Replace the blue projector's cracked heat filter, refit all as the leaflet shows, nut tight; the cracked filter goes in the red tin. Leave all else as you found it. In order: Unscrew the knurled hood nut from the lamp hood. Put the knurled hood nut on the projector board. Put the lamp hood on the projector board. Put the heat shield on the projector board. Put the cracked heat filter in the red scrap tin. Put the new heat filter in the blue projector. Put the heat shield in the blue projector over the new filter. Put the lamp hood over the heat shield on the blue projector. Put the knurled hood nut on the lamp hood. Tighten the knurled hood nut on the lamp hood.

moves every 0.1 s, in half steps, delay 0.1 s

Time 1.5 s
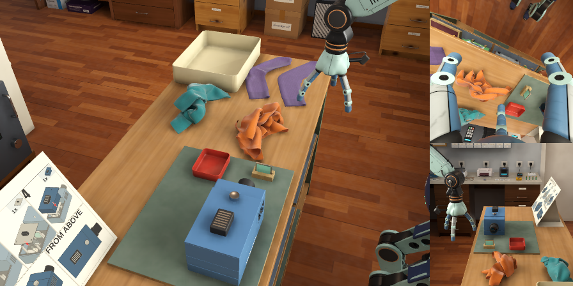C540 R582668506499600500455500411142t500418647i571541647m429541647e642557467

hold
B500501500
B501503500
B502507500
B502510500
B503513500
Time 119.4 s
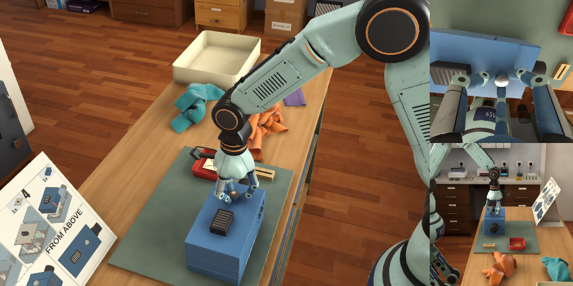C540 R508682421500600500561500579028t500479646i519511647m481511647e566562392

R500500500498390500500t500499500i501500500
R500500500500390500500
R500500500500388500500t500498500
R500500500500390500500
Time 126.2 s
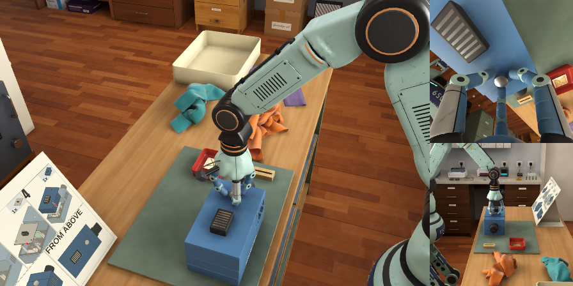C540 R508683421500600500483500598032t500476647i521512647m479512647e566562392

R500500500500388500500
R500500500500390500500
R500500500500388500500
R500500500498388500500
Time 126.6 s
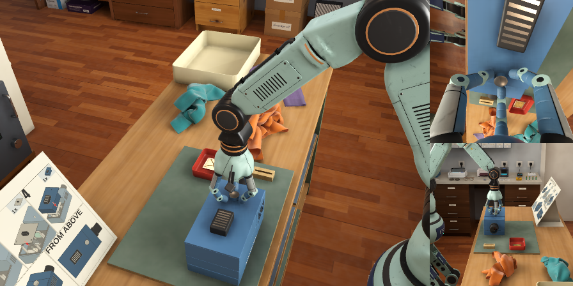C540 R508683421500600500415500553032t500476647i521512647m479512647e566562392

R500500500498388500500
R500500500500392500500
R500500500500390500500
R500500500500388500500
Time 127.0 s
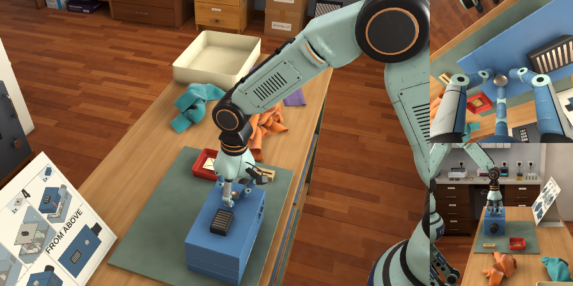C540 R508683421500600500404500473032t500476647i521512647m479512647e566562392

R500500500500388500500
R500500500500388500500
R500500500500388500500
R500500500500390500500
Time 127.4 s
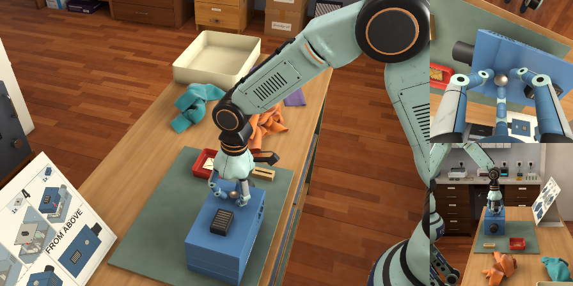C540 R508683421499600500457500410032t500476647i521512647m479512647e566562392

R500500500500392500500
R500500500500390500500t500505500i495497500m504497500
R500500500500388500500
R500500500500394498500t500505500m505497500
